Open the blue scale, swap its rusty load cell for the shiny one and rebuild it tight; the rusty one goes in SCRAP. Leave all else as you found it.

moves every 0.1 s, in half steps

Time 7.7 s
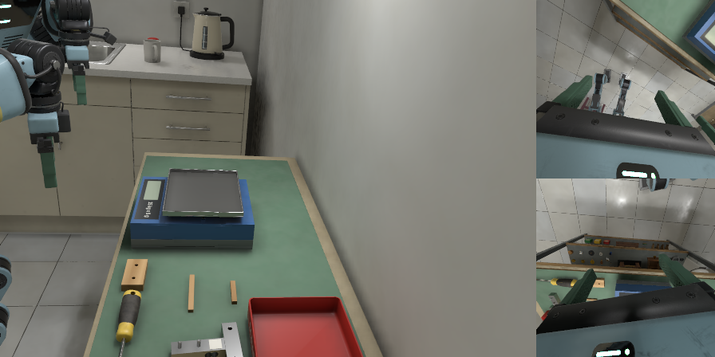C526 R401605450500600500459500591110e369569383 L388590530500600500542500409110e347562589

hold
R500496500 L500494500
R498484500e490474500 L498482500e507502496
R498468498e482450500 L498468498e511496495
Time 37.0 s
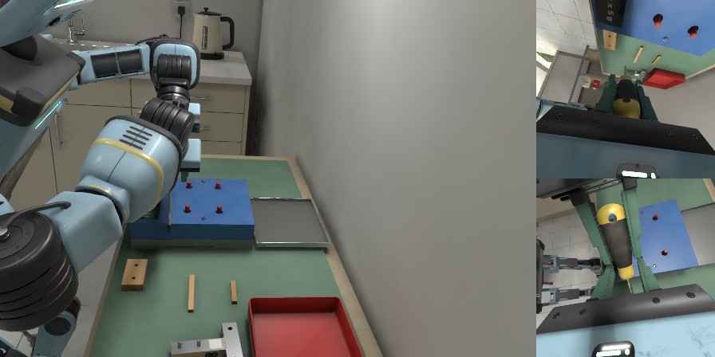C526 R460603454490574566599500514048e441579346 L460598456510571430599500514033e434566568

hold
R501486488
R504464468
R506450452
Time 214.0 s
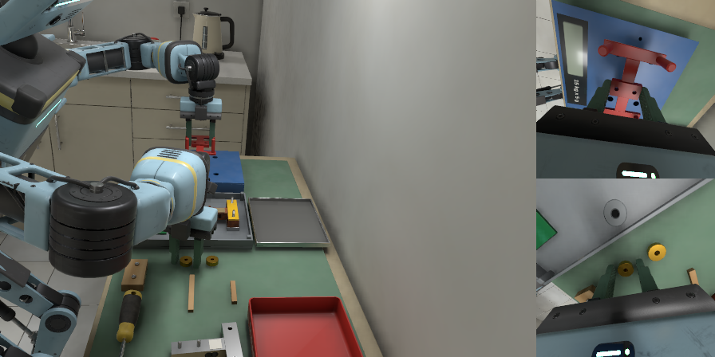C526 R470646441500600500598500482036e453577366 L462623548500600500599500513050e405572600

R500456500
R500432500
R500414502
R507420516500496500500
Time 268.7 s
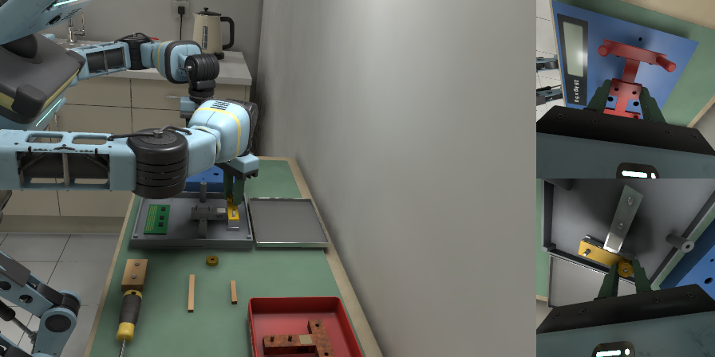C526 R489635491499600500429499570025e461579419 L462623548500600500599500513050e405572600

hold
hold
R500500498500550500500
R500500498500600500500
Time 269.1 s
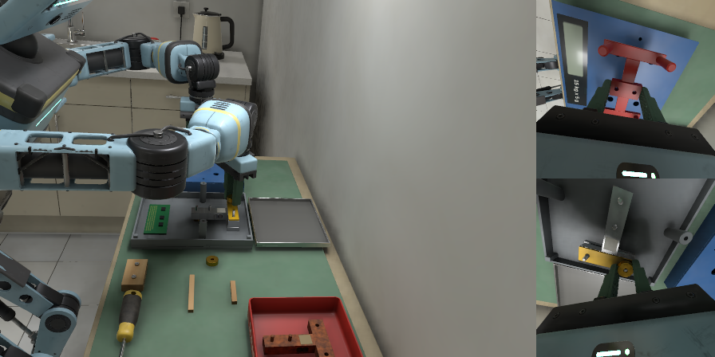C526 R490635491500600500439499579024e461579419 L462623548500600500599500513050e405572600

R500500498498618502500
R500500498498620502500e500496502
R500500498498620502500
R500500498498620500500
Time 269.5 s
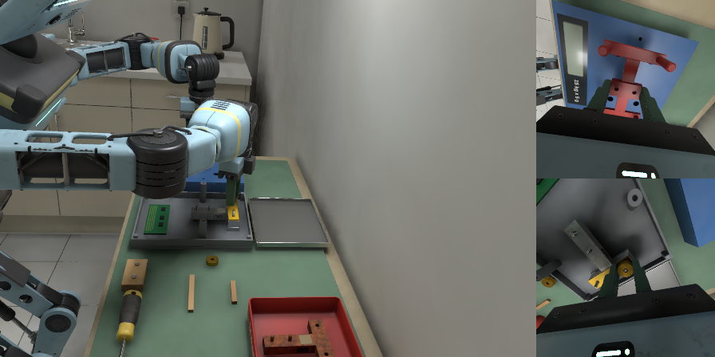C526 R490635491499600500533500594024e461579419 L462623548500600500599500513050e405572600

R500500500498620500500
R500500500498622502500
R500500500498620502500
R500500500498620502500
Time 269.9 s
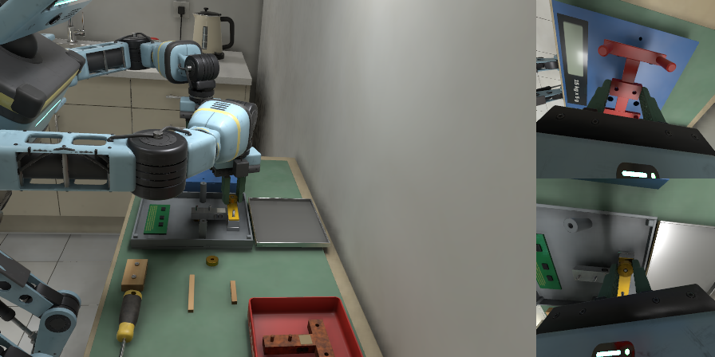C526 R489635491500600500594500533024e461579419 L462623547500600500599500513050e405572600

R500500500498620502500
R500500500498620502500
R500500500500620502500
R500500500500620502500
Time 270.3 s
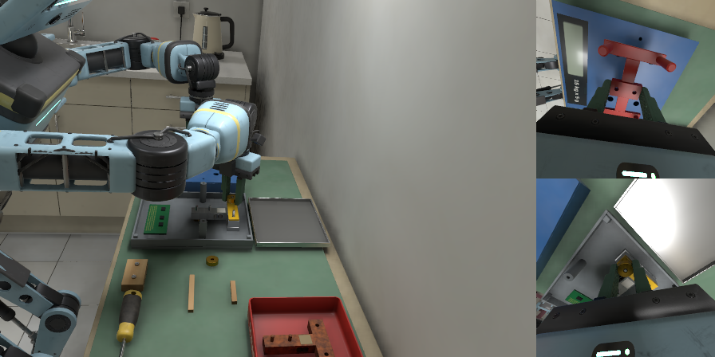C526 R489635491500600500585500448024e461580419 L462623548500600500599500513050e405572600

R502500500500620502500
R502500500500620502500
R502500500500620502500
R502500500500620502500
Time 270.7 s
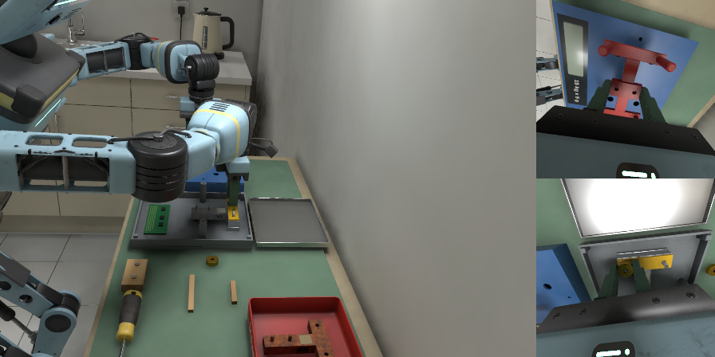C526 R489635491500600500513500401024e461580419 L462623548500600500599500513050e405572600

R502500500500622502500
R502500498500620502500
R502500498498620502500
R502500498498620502500
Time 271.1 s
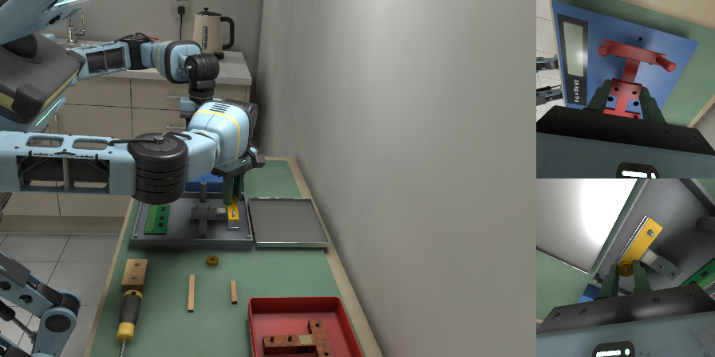C526 R489635491499600501431500428024e461581419 L462623548500600500599500513050e405572600

R502500498498620500500e500496500
R502500498498612502500
R502500498498572502500
R500500498498526500512
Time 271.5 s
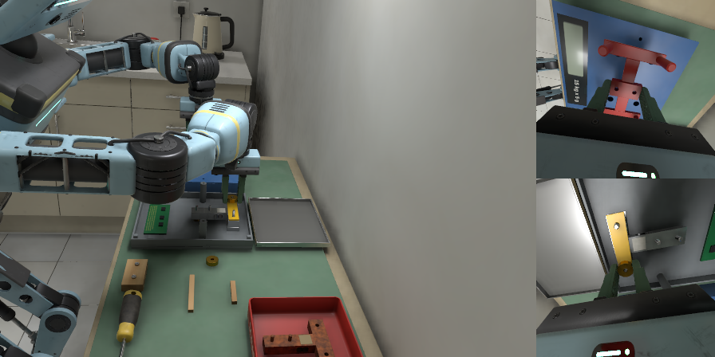C526 R489635491500600501401500484024e461581419 L462623548500600500599500513050e405572600

hold
hold
hold
R500500500500492502500
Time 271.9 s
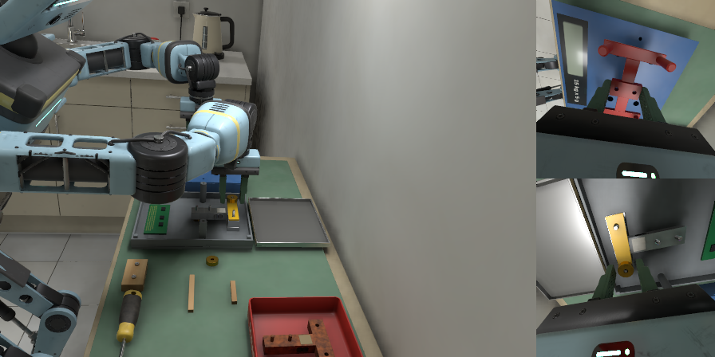C526 R489635491500600500401500484036e461581419 L462623548500600500599500513050e405572600

R500500500500450500500
R500502500502406500500
R500500500502386500500
R500500500500380498500
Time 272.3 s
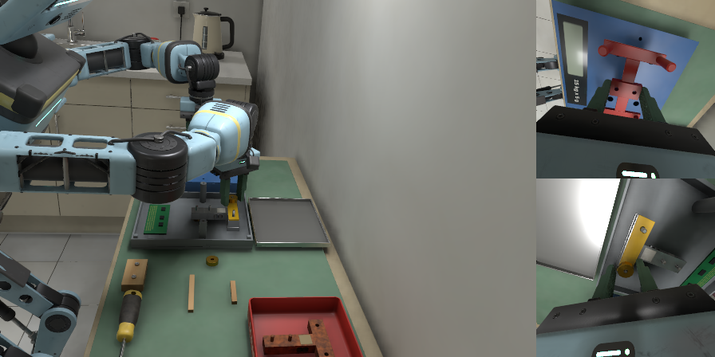C526 R490636491499600500425500433036e461581419 L462623548500600500599500513050e405572600

R500500500500380498500
R500500500500380500500
R500500500502380500500
R500500500502380498500
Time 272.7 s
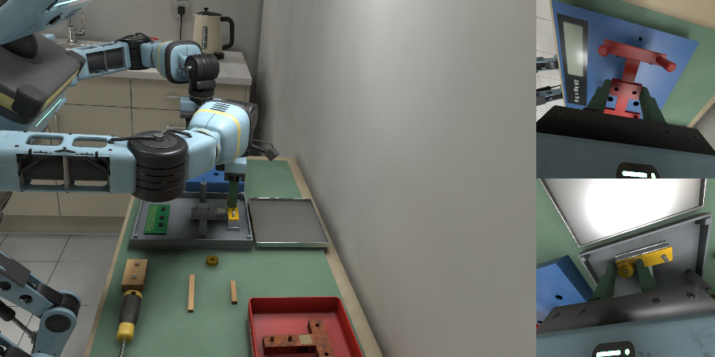C526 R489636491499600500517500401036e461580419 L462623548500600500599500513050e405572600

R500500500502380498500
R500498500500380500500
R500500500500380500500
R500500500502382498500
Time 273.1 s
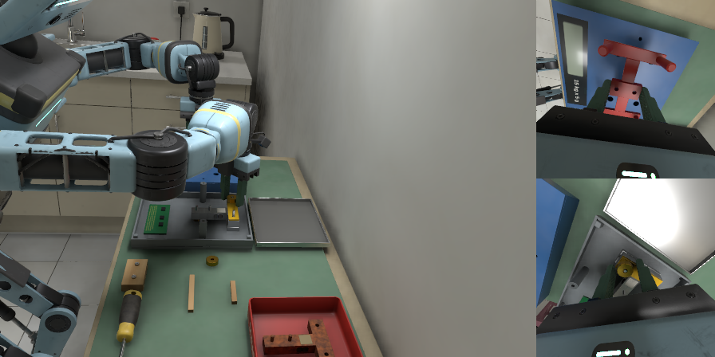C526 R489635491499600500581500441036e461580419 L462623548500600500599500513050e405572600

R500500500502380498500
R500500500500380500500
R500500500500380500500
R500500500502380500500
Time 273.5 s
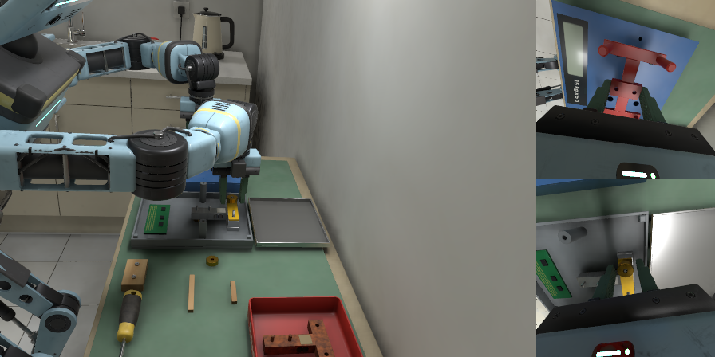C526 R489636491499600500593501536036e461580419 L462623548500600500599500513050e405572600

R500500500502380498500
R500500500500380498500
R500500500500380500500
R500500500500382500500
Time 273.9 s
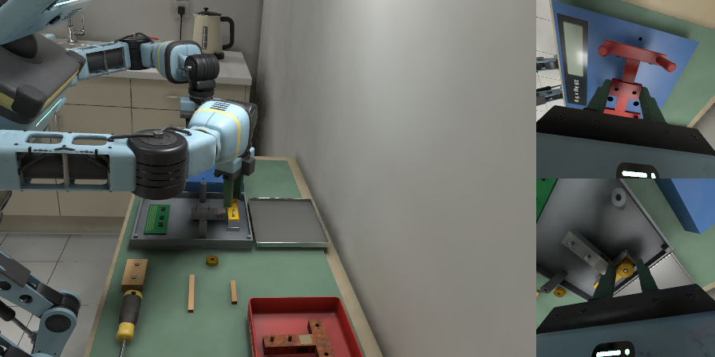C526 R490636491499600500530500595036e461579419 L462623548500600500599500513050e405572600

R500500500502380500500
R500500500502380500500
R500500500500380498500
R500500500500390498464
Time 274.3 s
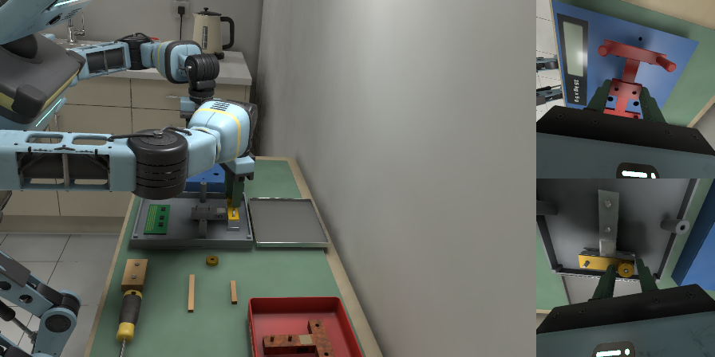C526 R490636491500600500445500584036e461579419 L462623548500600500599500513050e405572600

R500498500500430500500
R500500500500474500500
hold
R500500498500500500500
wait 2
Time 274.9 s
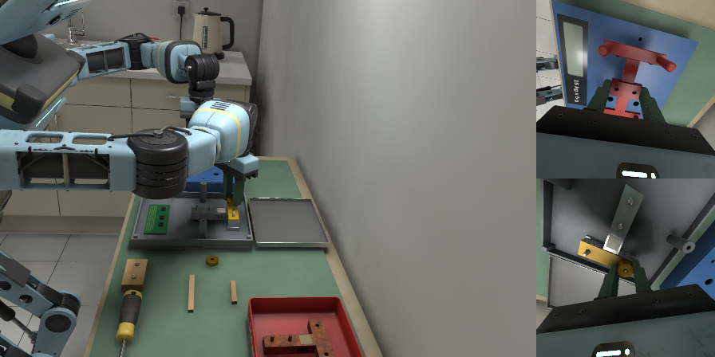C526 R489636491500600500429500570024e461579419 L462623548500600500599500513050e405572600

R500498500500550500500
R500498500500600500500
R500498500500618502500
R500498500500620502500
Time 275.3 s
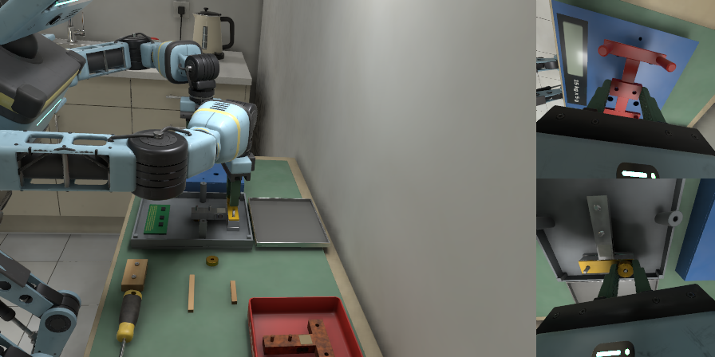C526 R489636491500600500468500595024e461580419 L462623548500600500599500513050e405572600

R500498500500620502500e500492498
R500498500500620502500
R500498500498620502500
R500498500498620502500
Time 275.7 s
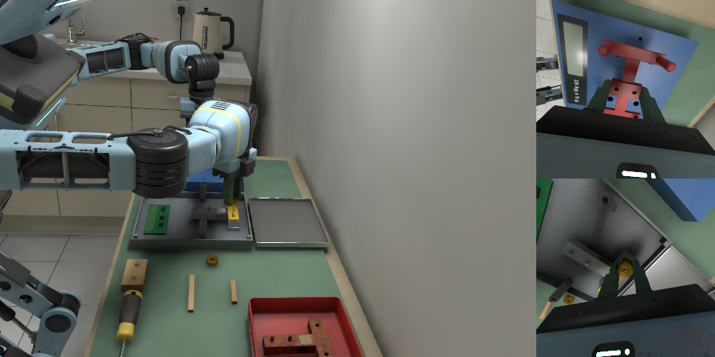C526 R489636491499600500563500578024e461579419 L462623548500600500599500513050e405572600

R500498500498620500500
R500498500498620500500
R500498500498620502500
R500498500500620502500
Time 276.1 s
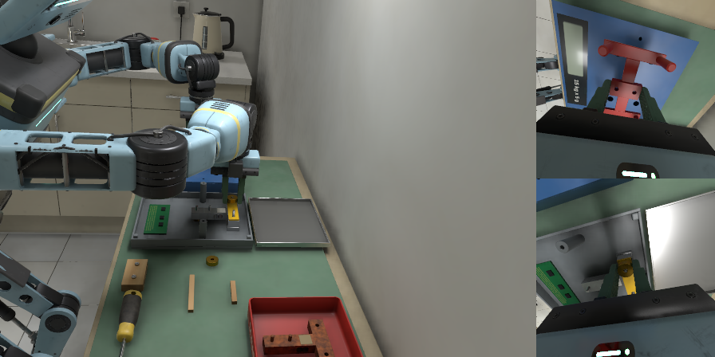C526 R489636491500600500600500500024e461579419 L462623548500600500599500513050e405572600

R500498500500620502500
R500498500500620502500
R500498500500620502500
R500498500500620502500
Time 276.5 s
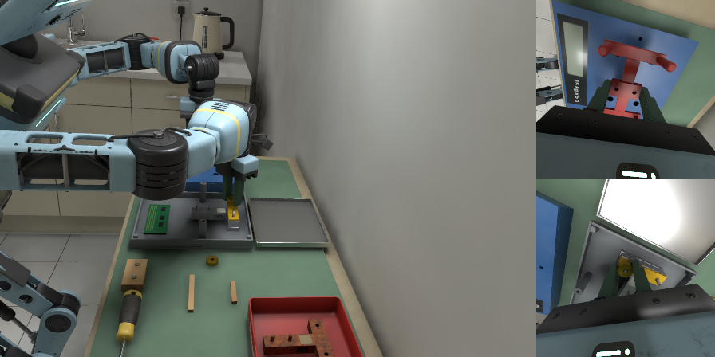C526 R489636491500600500572500430024e461579419 L462623548500600500599500513050e405572600

R500498500500620502500
R500498500500620502500
R500498500500620502500
R500498500500620502500
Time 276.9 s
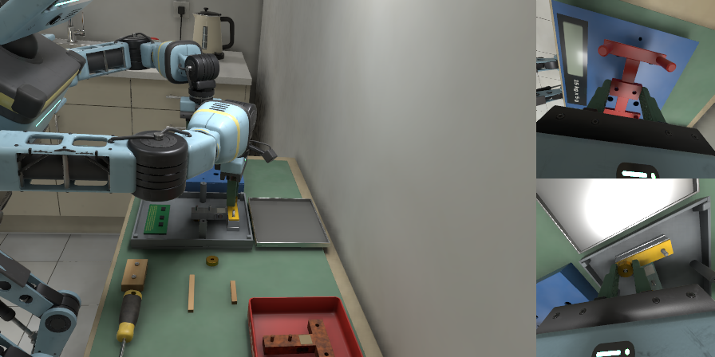C526 R489636491500600500480500402024e461580419 L462623548500600500599500513050e405572600

R500498500500620502500
R500498500500620502500
R500498500500620502500
R500498500498612502500
